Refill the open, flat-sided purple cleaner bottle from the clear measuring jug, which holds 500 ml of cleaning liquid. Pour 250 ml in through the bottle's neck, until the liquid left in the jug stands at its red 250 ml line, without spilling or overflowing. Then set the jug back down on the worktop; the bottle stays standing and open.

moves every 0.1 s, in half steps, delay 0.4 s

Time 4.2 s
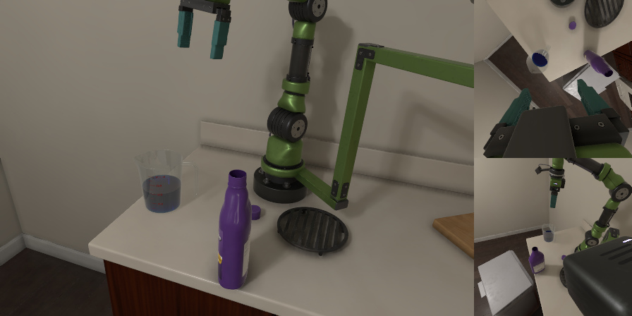C526 R482534440486599499574510433094e547510484

hold
R500502500500498500500
R500504500500496500500
R500514502502486500500
R500526506504474502500
R502542510506460502500
R504554512508446504500
R504564512510436504500
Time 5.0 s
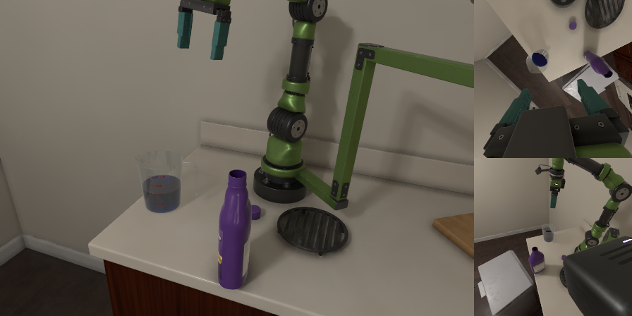C526 R482535440486599499575510435094e547510484

R504568514512432504500
R504570514512430504500
R503570516514430504500
R503570516514432504500
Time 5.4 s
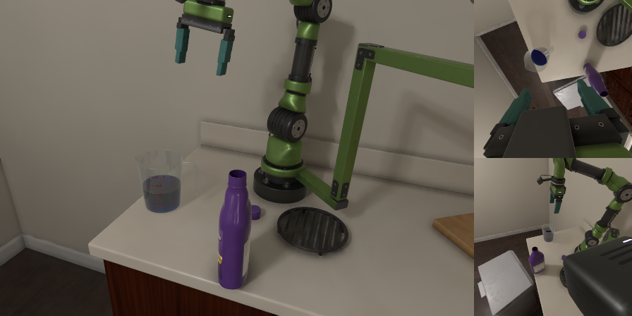C526 R483544443484599499592514464094e551510487

R504570514514432504500
R502568514514432504500e501506528
R502568514514432502500
R502570514516432503500
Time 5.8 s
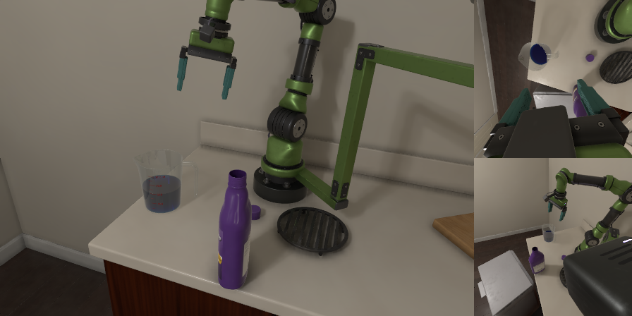C526 R484560446481598500597518516094e555512493

R502570514516430505500
R502568514516430505500
R500566512516432505500
R498564510516436503500
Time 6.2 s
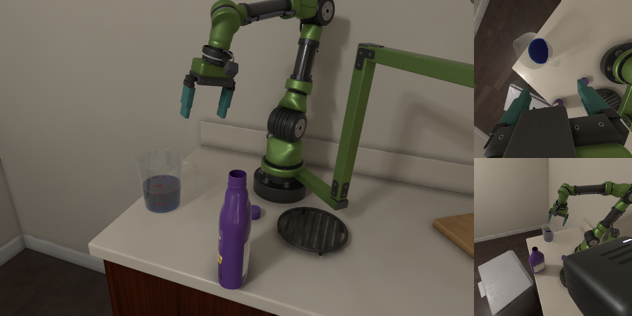C526 R484575449479598500576517563094e556513498

R498558510516442503500
R498546508512454502500
R498534504510466502500
R498522502506478502500
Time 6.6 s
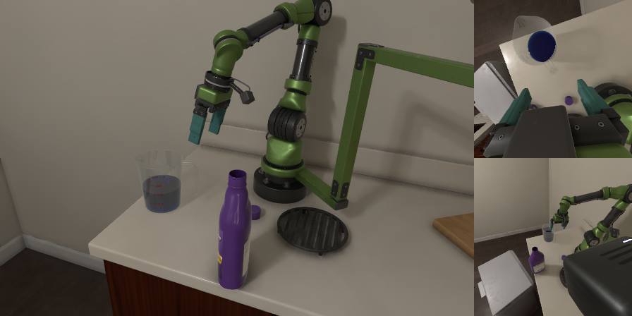C526 R484589452476597500535509593094e555514501

R500512502504488500500
hold
R500500500500500500500
hold
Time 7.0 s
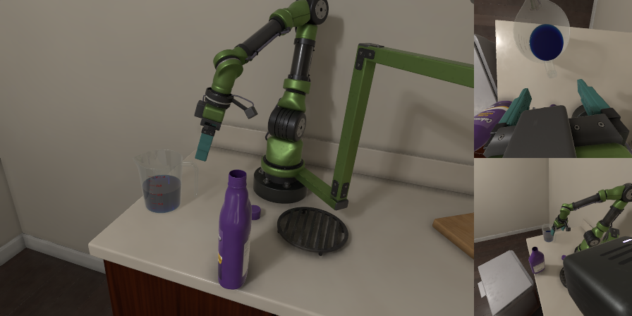C526 R484599453474597500504501600094e552513500

hold
R494508500500500500474
R488520500500500500469
R478538499
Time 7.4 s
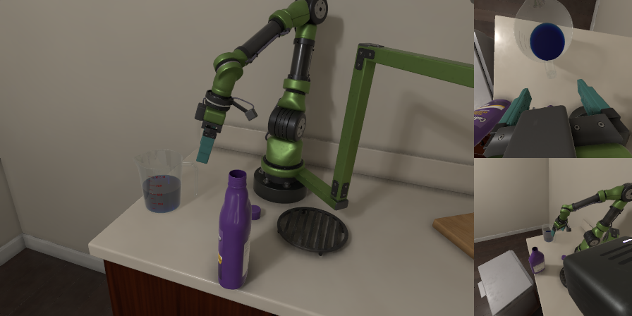C526 R484600453474597500500500600094e552513500

R468552499500500500466
R464560501
R466562501498500502490
R470556501
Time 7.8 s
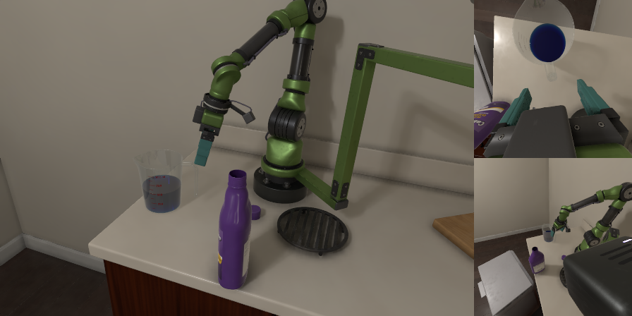C526 R482602453474597500500500600086e550512498

R476546499500500500495
R482534499
R486524500500500500495
R492516500
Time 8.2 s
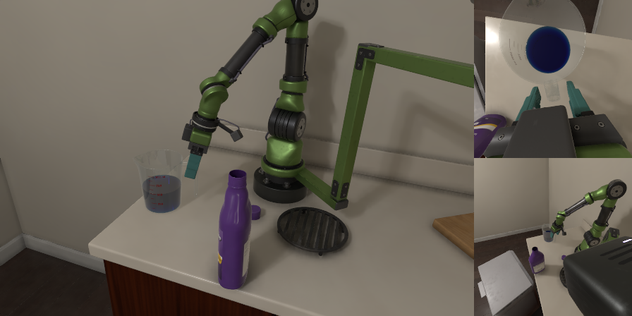C526 R474615453474597500501500600054e541509485

R496508500
hold
hold
hold
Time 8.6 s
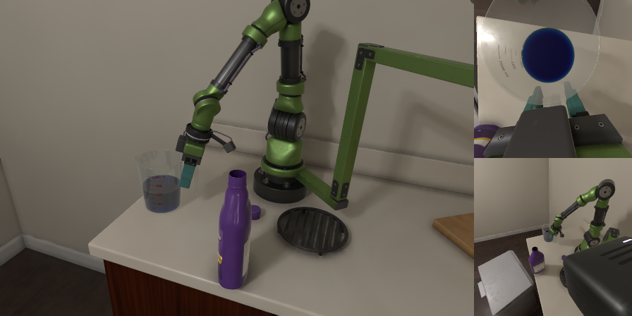C526 R471622453475597500501500600044e534510475

R500500500500500502460
R500500500500500502460
R500500500500500500460
hold
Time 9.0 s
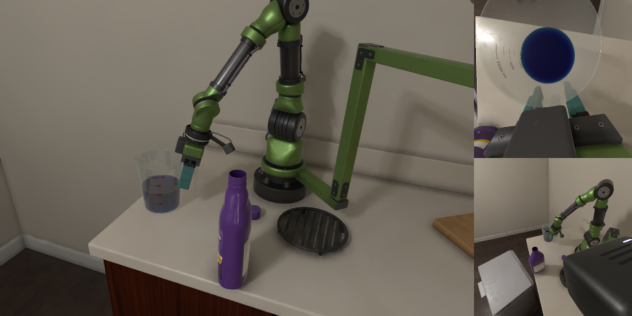C526 R471623453474597500501500600044e533510474

R498500500500500500460
hold
hold
hold
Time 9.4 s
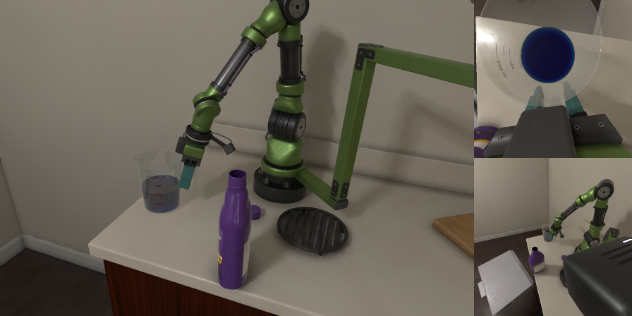C526 R471623453474597500501500600033e534510474

hold
hold
R500496500
R502490500
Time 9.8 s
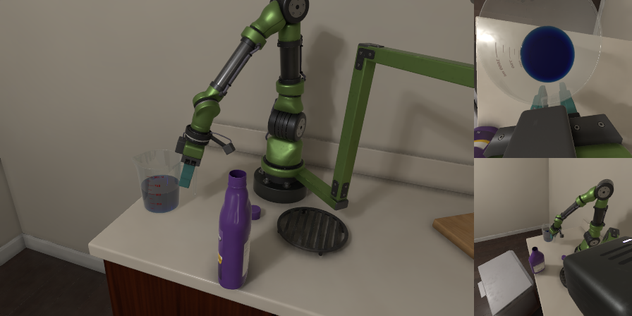C526 R471623453474597500501500600026e533510474

R504472496
R508452492500500502500
R526434489500502500500
R547422486498502494500e547504584
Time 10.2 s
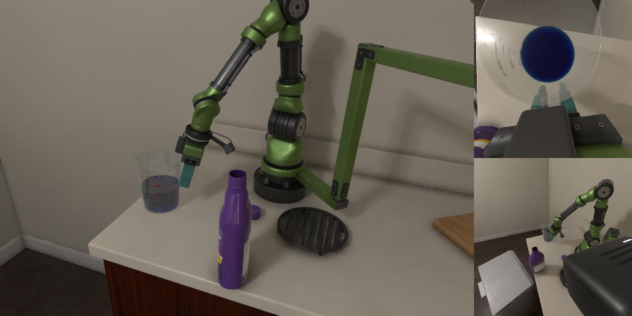C526 R471623453475597500501500600026e533510474

R562422486498502488500e543510583
R575428484499502484500e536512573
R583434483499502480500
R589438481499502480500
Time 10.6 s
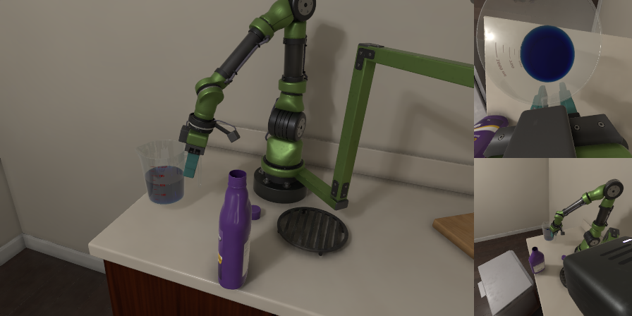C526 R475612451477597501502500600026e539509482

R591442479499502478500
R591446473499502478500
R589448465499502480500
R589450459499504480500
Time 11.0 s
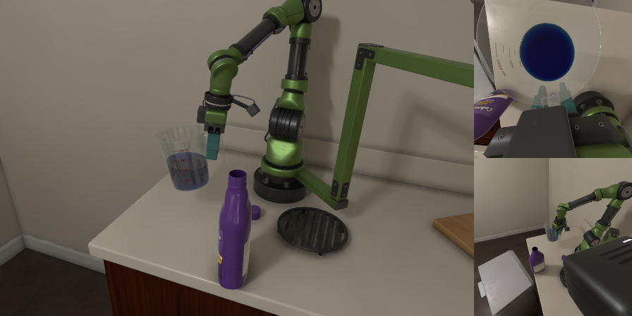C526 R492598448492600500504500600026e547512498

R586454451499504482500
R580458441499502484500e484494487
R574460432498502486500e479490475
R569462424498504490500
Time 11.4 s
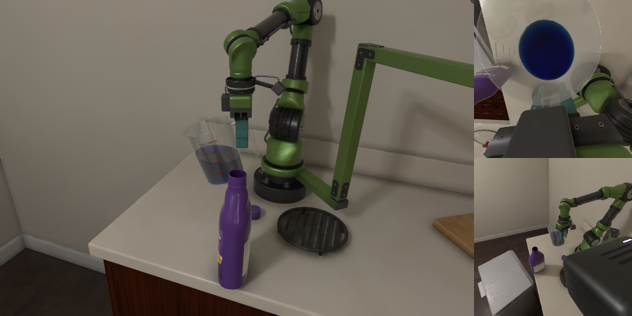C526 R511587442509600500506500600026e550514504

R561468418498504494500
R555472414498504496500
R547472409
R543474407500502498500
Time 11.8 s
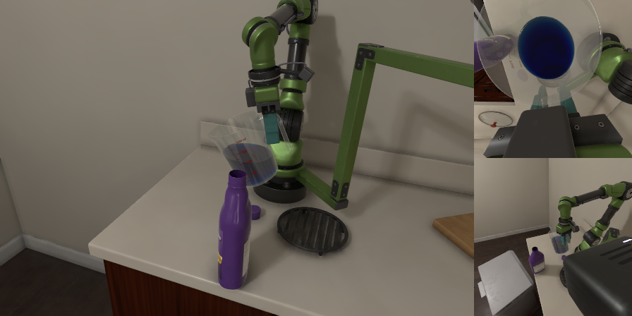C526 R527578429521598499508500600026e547513501

R539476405500504496500
R535478405498504496500
R529478411498504498500
R525482421498502498500
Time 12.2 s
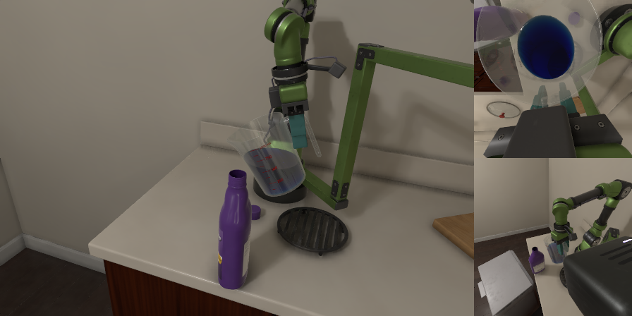C526 R538573411524597498510500599026e544510489

R518486437498502498500
R510490452498502498500
R505492472500502498500
R500494486
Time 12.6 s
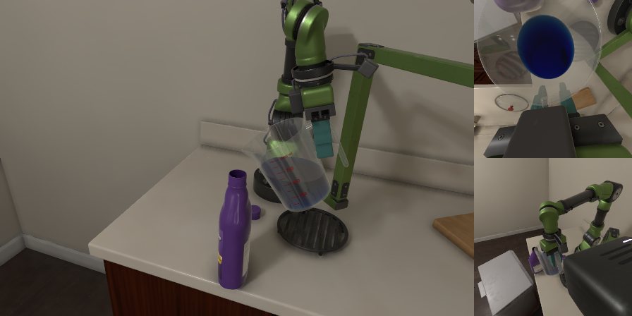C526 R546569392527596497513500599026e540510473

hold
hold
hold
R498494502500500500500
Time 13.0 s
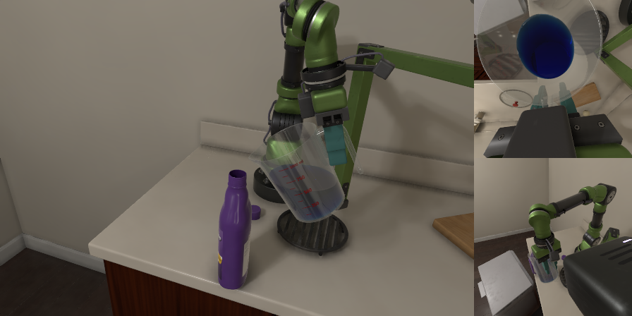C526 R548567383529595496514500599026e539511463

R494490502498500496500
R488486504498500490500
R484484503498500488500
R480482503498500486500
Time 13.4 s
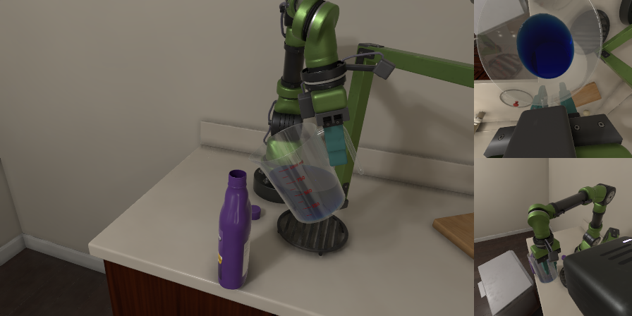C526 R548567383530595496514500599026e538511463

R476484505497500482500
R476484505497500480500
R478484505499500482500
R482482503499500482500
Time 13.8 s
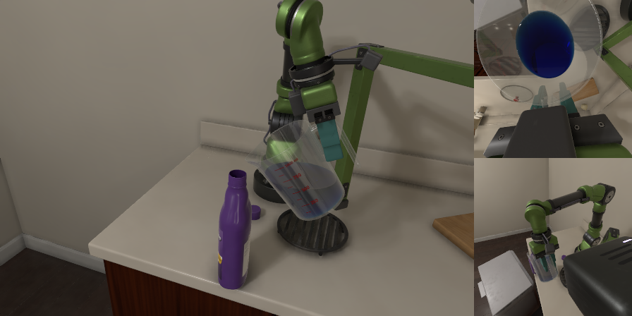C526 R545565384538592495514500599026e538511463

R486478502497500482500
R490478502497500482500
R490478502499500484500
R490484502498500488500
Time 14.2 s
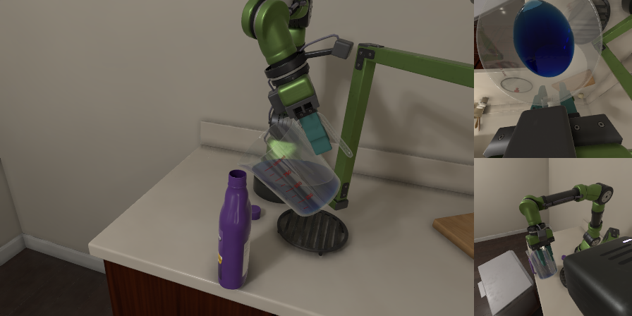C526 R540562385551586493514500599026e536511463

R494486500498500492500
R496492500500500494500
R496494502
R496494502500500498500
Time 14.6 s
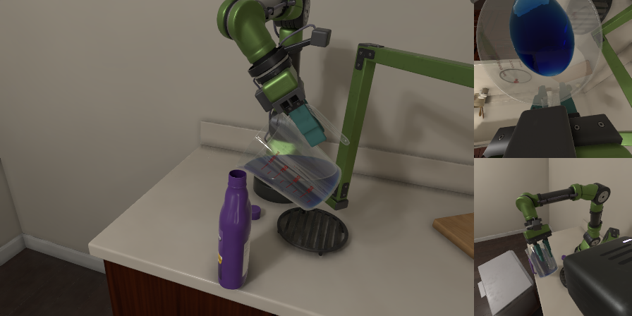C526 R538558385562578491514500599026e533512462

R498492500498500498500
R498494500498500496500
hold
R498494500500500498500
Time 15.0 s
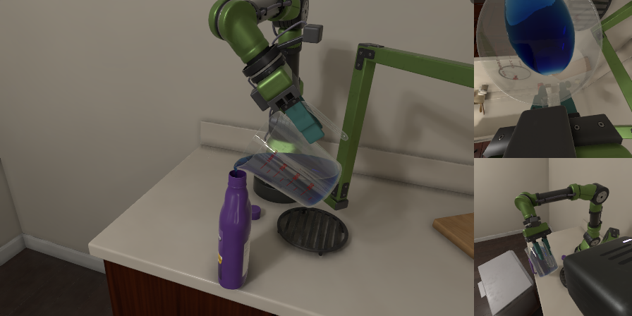C526 R537557385565575491514500599026e532512461

R498492500500500498500
R496494500500500496500
R496494502
R498494502500500498500
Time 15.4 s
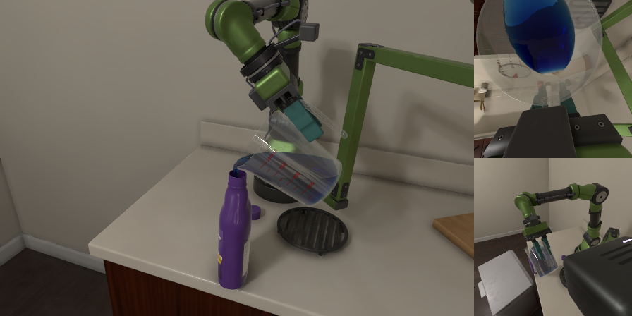C526 R537556385567574490514501599026e532512461

R498492500500500498500
R498494500
R498494500498500498500
R498494502498500496500
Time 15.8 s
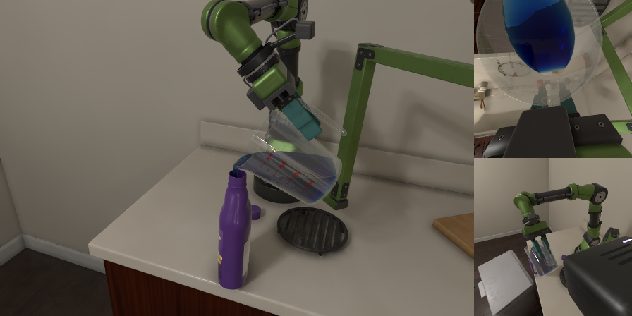C526 R537555385568572490514500599026e532512460

R496494502500500496500
R496496500
R496494500500500498500
hold
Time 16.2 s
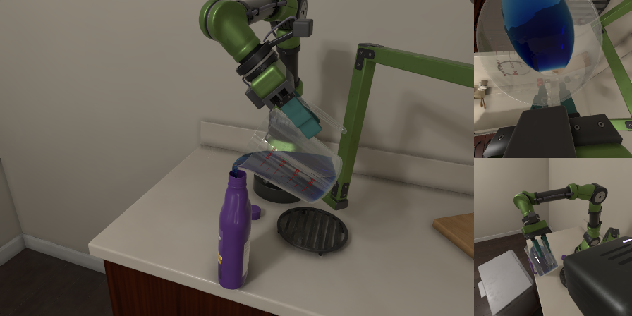C526 R536555385570571490514501599026e531512460

R498494500498500496500
R498494500
R496496500500500498500
R496496500500500498500
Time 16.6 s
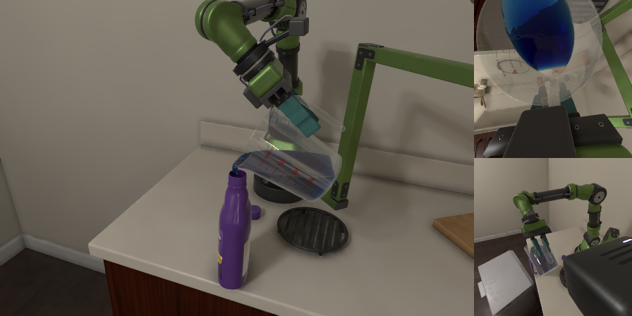C526 R536554385571569490514500599026e531512460

R498494500500500496500
R498494500
R498494500500500498500
R496494502500500498500
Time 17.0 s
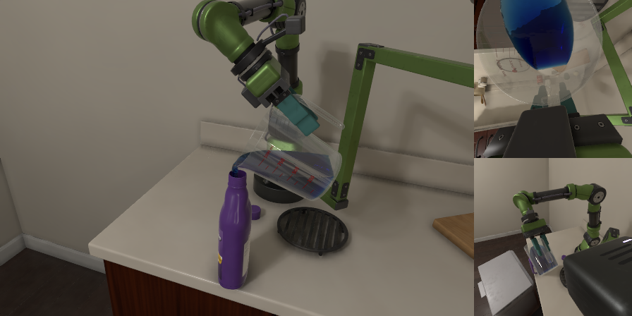C526 R535553385573568489514500599026e530513460

R496494502500500496500
hold
R498494500498500498500
R498494500498500498500
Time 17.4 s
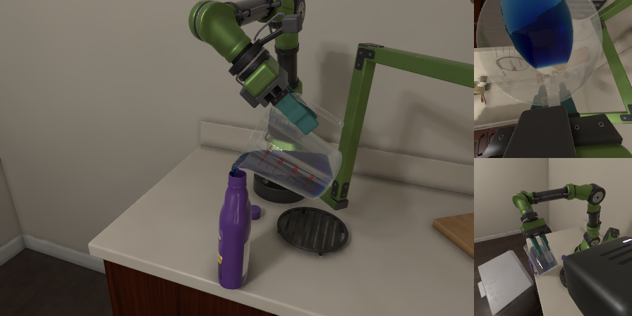C526 R535553385574566489514500599026e530513459

R496494500500500496500
R496496500500500496500
R498496502
R498496502500500498500
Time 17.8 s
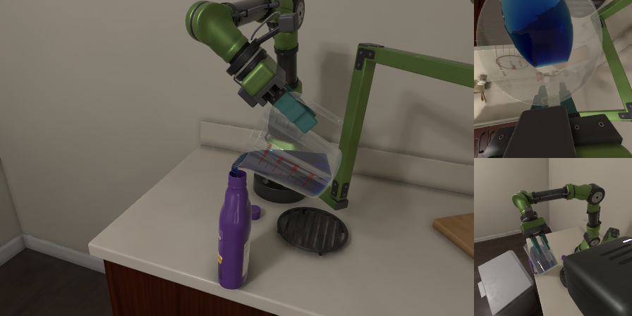C526 R534552385576565489514500599026e529513459

R498494500500500496500
R498496500
hold
hold
